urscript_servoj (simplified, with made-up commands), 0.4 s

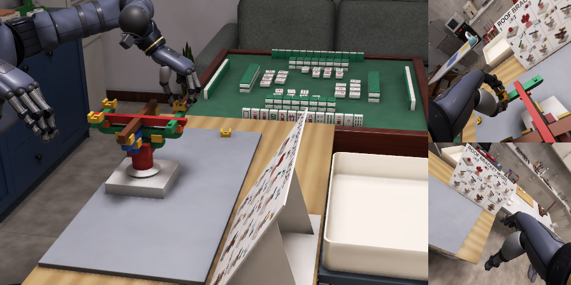R joints 91 77 -49 123 87 -99 43, 424 -333 329, 0 0 -100, 100 0 0, 96, tips 15 -12 123, 21 106 124, 4 106 125, -13 107 122, -28 104 102. L joints 101 42 -89 113 64 -83 75, 553 132 220, 4 -2 -100, -100 -4 -4, 26, tips 14 -26 124, 24 -67 125, 6 -67 126, -10 -43 56, -22 -42 51. Torso joints 610. Camera 1033 -1199 743, -26 87 -41, 96 28 -2
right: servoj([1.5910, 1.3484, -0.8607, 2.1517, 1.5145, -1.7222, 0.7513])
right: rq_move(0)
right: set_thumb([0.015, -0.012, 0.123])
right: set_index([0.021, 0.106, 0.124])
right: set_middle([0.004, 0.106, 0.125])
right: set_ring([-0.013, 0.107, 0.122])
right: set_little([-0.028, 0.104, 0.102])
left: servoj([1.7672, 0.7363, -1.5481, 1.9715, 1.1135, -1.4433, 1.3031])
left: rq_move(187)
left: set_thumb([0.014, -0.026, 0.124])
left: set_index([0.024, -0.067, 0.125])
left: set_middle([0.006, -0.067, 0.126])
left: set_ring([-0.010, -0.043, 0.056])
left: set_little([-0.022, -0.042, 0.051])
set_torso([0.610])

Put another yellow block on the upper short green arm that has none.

left: servoj([1.7715, 0.7360, -1.5699, 1.9748, 1.1074, -1.4286, 1.3153])
left: rq_move(227)
left: set_thumb([0.015, -0.038, 0.121])
left: set_index([0.023, -0.060, 0.124])
left: set_middle([0.006, -0.061, 0.123])
left: set_little([-0.021, -0.042, 0.051])
